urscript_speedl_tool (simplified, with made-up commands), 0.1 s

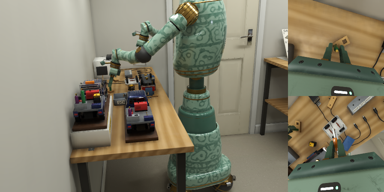R -54 347 1893, -30 95 12, 36 -1 93, 11. L -255 492 1692, -34 94 -4, -9 1 100, 23. Base. Camera 1348, -2 33 94, 100 6 0

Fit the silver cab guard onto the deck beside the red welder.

right: speedl(in_tool([0.000, 0.000, 0.000, 0.00, 0.00, 0.00]), a=5)
right: rq_move(235)
left: speedl(in_tool([0.000, 0.000, 0.000, 0.00, 0.00, 0.00]), a=5)
left: rq_move(201)
set_base([0.000, 0.000, 0.00])
